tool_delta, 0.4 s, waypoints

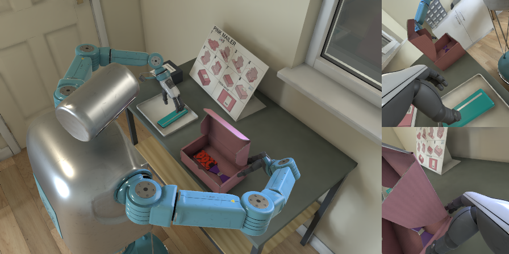R 205 1093 778, -78 62 9, 38 35 86, 89, tips 15 -5 124, 21 98 126, 4 99 125. L -90 1073 1107, 0 100 0, -73 0 68, 62, tips 15 -8 125, 21 -85 125, 4 -85 125. Base. Camera 1173, 0 74 67, 100 0 0

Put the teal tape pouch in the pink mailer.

R500500500t500501501i500503499m500500500 L490512515499499509500t500500500i500500500m500500500 B500500500
